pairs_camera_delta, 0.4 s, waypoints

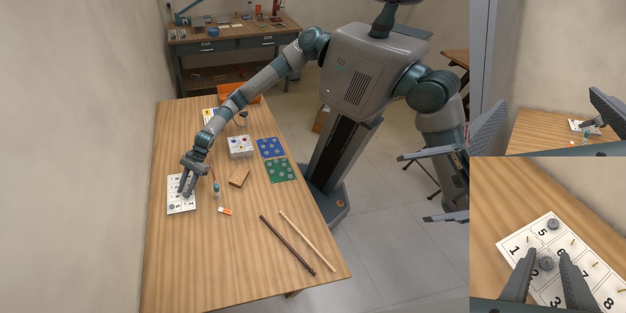R -230 164 953, -38 90 19, -82 -43 39, 37. L 412 68 472, -99 16 -1, -15 -93 34, 128. Base. Camera 864, -2 -65 -76

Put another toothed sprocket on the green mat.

R: position x=+0 y=-5 z=-5 grip=-18 | L: position x=+0 y=+0 z=+0 rotation rx=+0.0 ry=+0.0 rz=+0.0 | base forward=+0 left=+0 turn_left=+0.0
